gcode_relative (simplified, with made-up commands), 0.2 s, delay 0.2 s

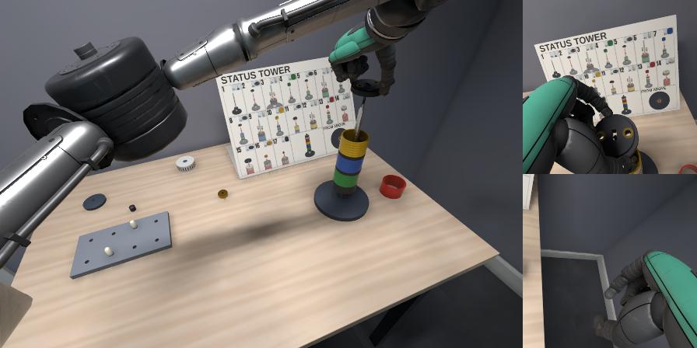R 654 -324 1021, 0 0 -100, 100 1 0, 12, tips 15 27 124, 15 66 125, 6 43 75, -10 40 66, -21 39 60. L 650 -31 1079, 32 -26 -91, -66 -75 -1, 35, tips 15 -11 124, 15 -77 125, 7 -45 64, -10 -42 57, -22 -41 53. Base. Head 16 31. Camera 164 25 1257, 72 24 -65, 27 -96 -5

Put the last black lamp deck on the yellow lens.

T1 G91 G1 X0.0 Y0.0 Z0.0 A0.0 B0.0 C0.0 S12.3
T2 G91 G1 X0.0 Y-0.1 Z-7.4 A0.0 B0.0 C0.0 S20.3
